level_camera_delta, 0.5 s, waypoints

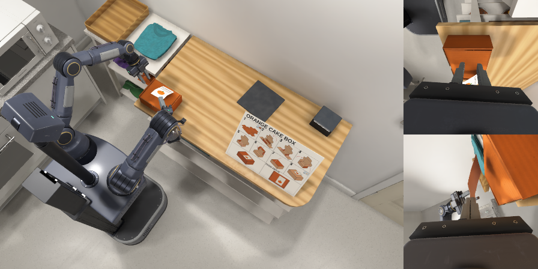R -222 1522 826, -31 4 95, -30 94 -14, 0. L -311 1526 953, 32 91 -25, 64 -2 76, 28. Base. Camera 1671, 0 93 38, 100 0 0

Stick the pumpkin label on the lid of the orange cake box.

R498506503500500500501 L509499504497490499500 B500500500
